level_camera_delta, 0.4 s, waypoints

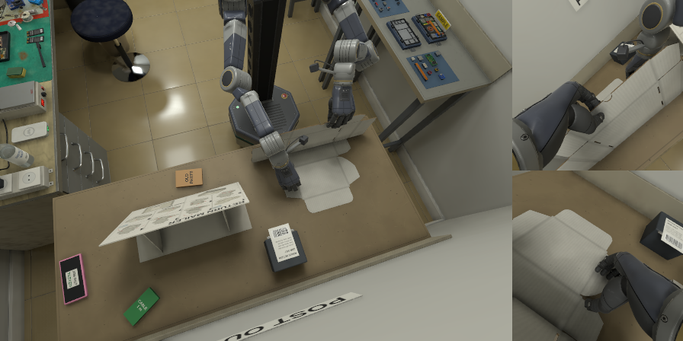R 173 951 338, 17 93 32, 43 22 -88, 60, tips 15 9 125, 21 84 126, 4 84 125, -14 83 123, -28 87 109. L 294 789 480, -2 98 -18, -7 18 98, 0, tips 16 -41 122, 22 -54 125, 6 -51 124, -13 -48 121, -28 -51 109. Base. Camera 983, 3 94 35, 100 -3 0

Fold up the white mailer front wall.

R469416484489497496501t500499500i500500500m500500500r501502499l500500500 L503512481508500502501t504471484i498520490m498508496r501503499l501500500 B500500500
